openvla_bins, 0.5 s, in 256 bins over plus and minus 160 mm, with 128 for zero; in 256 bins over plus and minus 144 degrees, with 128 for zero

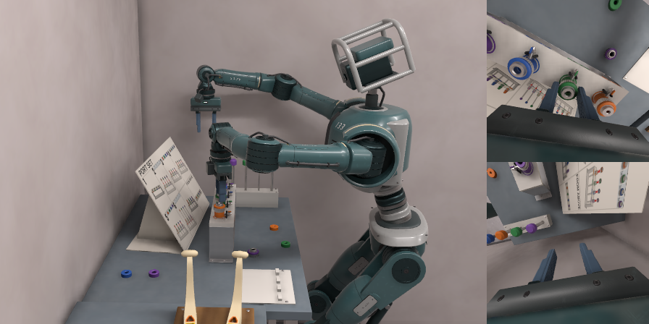R -140 -125 2015, 0 96 29, -100 -1 1, 45. L -72 107 1699, -2 95 31, 24 30 -92, 35. Base. Camera 1525, 2 -96 -29

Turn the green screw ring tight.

128 128 128 128 128 128 104 128 128 129 128 154 136 59 128 128 128
